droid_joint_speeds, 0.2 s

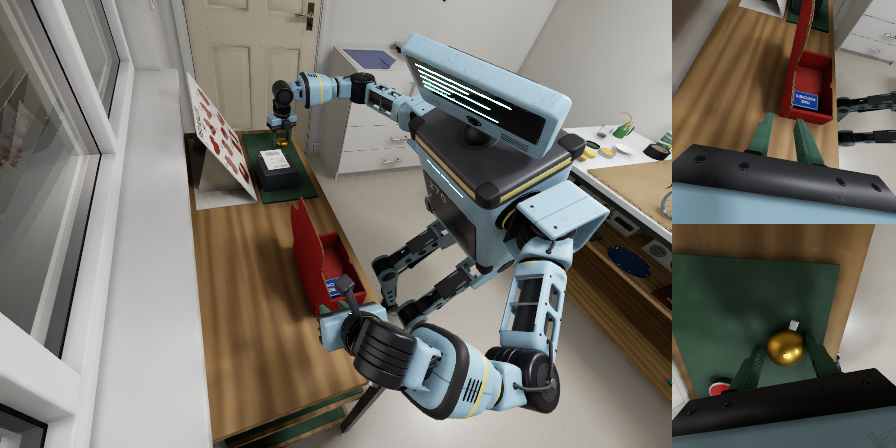R joints 99 81 -72 78 87 -84 72, 457 -623 23, -1 0 -100, -96 -26 1, 57. L joints 99 44 -42 80 108 -94 -58, 583 234 182, -3 -71 -70, -100 4 0, 30. Torso joints 320. Base. Camera 775 488 734, -37 -61 -71, -92 37 16

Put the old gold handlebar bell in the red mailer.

[0.00, -0.02, 0.00, -0.03, 0.00, 0.00, -0.01, 0.62, 0.00, 0.00, 0.00, 0.00, 0.00, 0.00, 0.00, 0.73, 0.000, 0.000, 0.000, 0.00]
